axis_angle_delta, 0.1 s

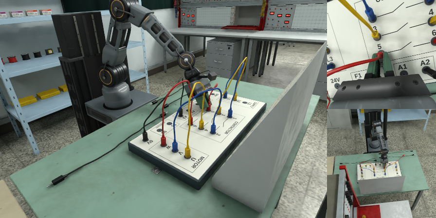R 542 76 57, 51 -5 -86, -9 -100 0, 12. Base. Camera 906 -589 431, -59 66 -46, 76 64 -5

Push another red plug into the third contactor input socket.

position: -0.1 -0.1 -1.7; rotation: -0.07 1.00 0.00 0.7; gripper: 0.0
base: 0.0 0.0 0.0
